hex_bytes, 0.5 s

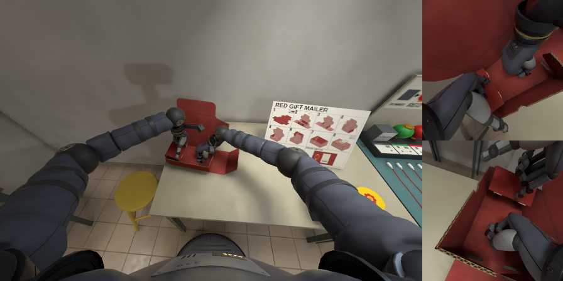R -46 673 413, 2 96 -27, -93 12 34, 0, tips 36 66 99, 20 42 63, 5 40 64, -10 37 58, -22 38 54. L -151 572 412, -22 87 -45, -12 -48 -87, 72, tips 15 12 123, 15 -106 124, 6 -43 74, -10 -40 66, -22 -39 60. Base. Head 0 50. Camera 1443, 0 77 64, 100 0 0

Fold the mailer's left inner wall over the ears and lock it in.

7D66F081E800800800FFF7E77EF81C80080080080080680F8008008008008008008998037F78008008003FD800800800800800800800800800800800800800800800800800803800800
